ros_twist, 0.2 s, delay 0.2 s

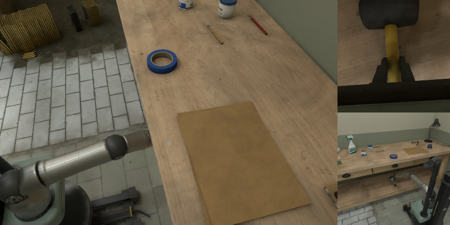R 827 130 295, 48 -9 -87, -18 -98 0, 23. Base. Camera 511 -482 1494, 14 60 -78, 97 -25 -2

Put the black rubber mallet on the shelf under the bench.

twist: {linear: {x: 0.022, y: -0.008, z: -0.041}, angular: {x: 0.00, y: 0.00, z: 0.00}}
gripper: {position: 0.012}
cmd_vel: {linear: {x: 0.000, y: 0.000}, angular: {z: 0.00}}
